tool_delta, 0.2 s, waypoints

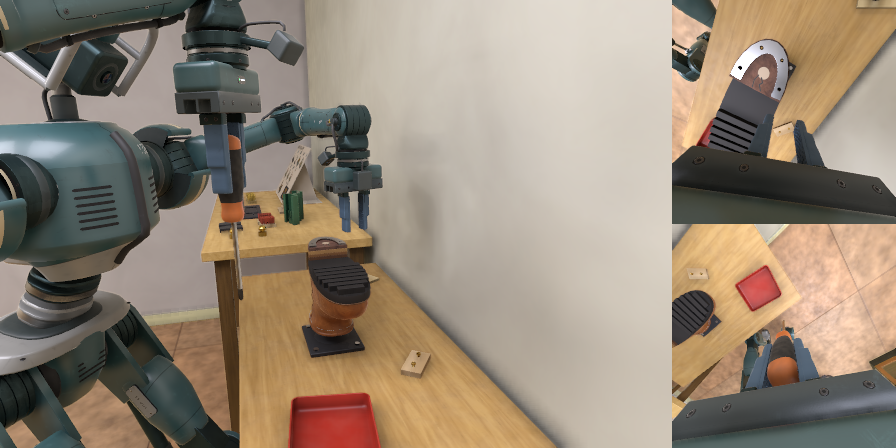R -122 62 493, 0 100 1, -20 1 -98, 27. L 32 211 882, 0 100 0, 88 0 48, 30. Base. Camera 469, -1 23 97, 100 3 0

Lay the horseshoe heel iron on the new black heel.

R500500500500500500473 L536488501501501504500 B500500500
